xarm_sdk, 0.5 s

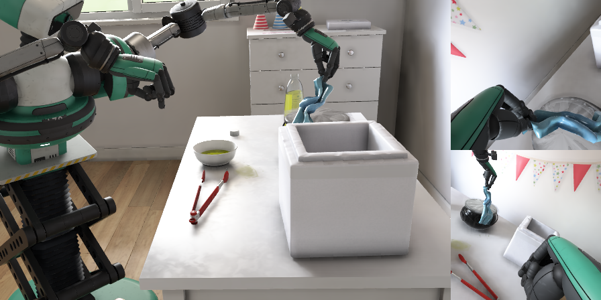R 491 102 280, 0 33 -94, 62 74 26, 0, tips 21 44 80, 17 47 124, 6 44 74, -10 40 67, -22 39 60. L 509 651 252, -1 2 -100, -86 -50 0, 0, tips 15 -44 125, 26 -50 126, 6 -51 127, -10 -43 56, -22 -42 50. Camera 1305 -445 524, -70 62 -34, 67 74 -4
right.set_servo_cartesian([490.6, 101.8, 280.0, 164.6, -12.0, 143.4])
right.set_gripper_position(0)
right.move_thumb(21.0, 44.3, 80.1)
right.move_index(17.4, 46.6, 124.1)
right.move_middle(6.2, 43.7, 74.1)
right.move_ring(-10.3, 40.0, 66.6)
right.move_little(-21.9, 39.0, 59.5)
left.set_servo_cartesian([508.7, 651.1, 252.2, -179.9, 1.0, -59.9])
left.set_gripper_position(0)
left.move_thumb(14.6, -44.3, 125.2)
left.move_index(25.5, -50.3, 125.7)
left.move_middle(6.3, -51.1, 127.3)
left.move_ring(-9.8, -43.4, 55.9)
left.move_little(-21.9, -42.0, 50.3)

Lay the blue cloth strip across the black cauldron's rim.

right.set_servo_cartesian([490.4, 101.6, 280.2, 164.6, -12.0, 143.4])
right.move_thumb(21.2, 43.6, 80.3)
right.move_index(17.1, 47.4, 124.7)
right.move_middle(6.2, 43.8, 74.7)
right.move_ring(-10.4, 40.0, 66.5)
right.move_little(-22.1, 39.0, 60.0)
left.set_servo_cartesian([502.4, 707.7, 199.6, -180.1, 1.3, -60.7])
left.move_thumb(17.4, -67.2, 115.6)
left.move_index(20.2, -36.7, 119.7)
left.move_middle(5.1, -36.5, 119.7)
left.move_ring(-10.5, -43.6, 55.2)
left.move_little(-22.3, -42.0, 49.9)
